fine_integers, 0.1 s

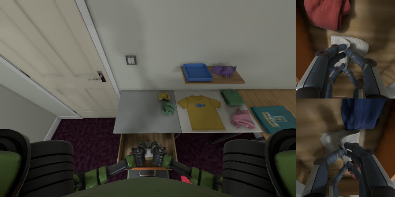R 226 -40 743, -1 12 -99, -100 -1 1, 0, tips 0 -9 145, 12 5 147, -12 3 147. L 225 32 742, -1 -12 -99, 100 1 -1, 0, tips 0 7 144, 12 -6 146, -12 -4 147. Base. Head 0 55. Camera 103 0 1693, 57 0 -82, 0 -100 0
22632,-3984,74333,-21743,21545,1395,0,0,-874,14493,1152,476,14680,-1151,267,14663,22550,3177,74212,21491,21817,-1365,0,0,666,14444,1152,-613,14570,-1151,-435,14654,0,0,0,-15,9593

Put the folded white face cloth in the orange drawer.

24035,-4001,72482,-21800,21617,1548,0,0,2123,12587,1151,-2071,13241,-1151,-2186,13215,23978,3170,72402,21543,21894,-1512,0,0,-2157,12608,1152,1533,13406,-1151,1904,13293,9,-1,1,-18,9594
